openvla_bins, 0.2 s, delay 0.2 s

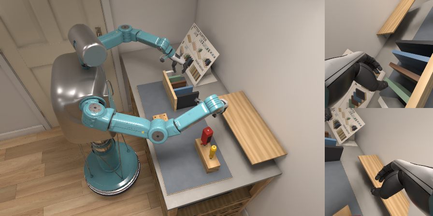R 291 29 1194, 1 58 82, 73 -56 39, 25, tips 15 27 123, 21 66 124, 4 70 125. L 112 -250 1531, 2 63 78, -100 -5 7, 36, tips 15 -21 125, 21 -72 125, 4 -72 126. Base. Camera 1219, 0 -63 -78

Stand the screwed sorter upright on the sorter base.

113 114 151 128 110 107 94 128 128 128 128 128 128 128 128 128 125 124 132 127 143 152 95 128 128 128 128 128 128 128 128 128 128 128 128
